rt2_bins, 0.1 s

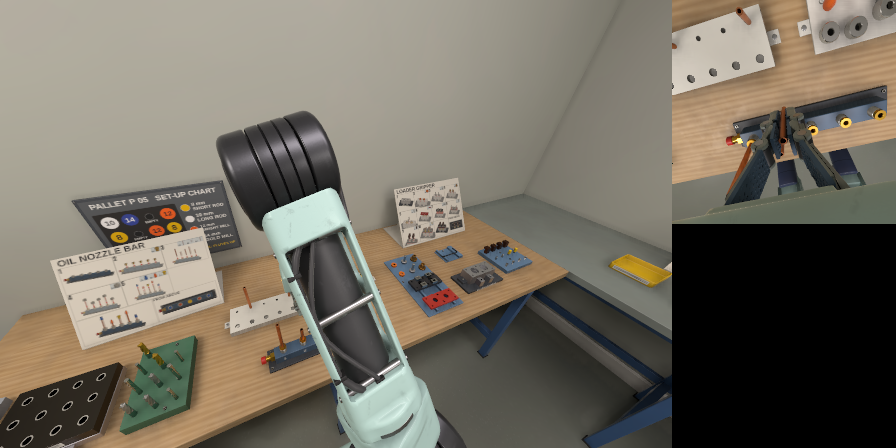R 454 34 126, 1 1 -100, 0 -100 -1, 9. Base. Camera 2 102 740, 77 -31 -55, -37 -93 0

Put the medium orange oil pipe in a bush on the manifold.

0 115 119 128 128 128 128 255 128 128 128
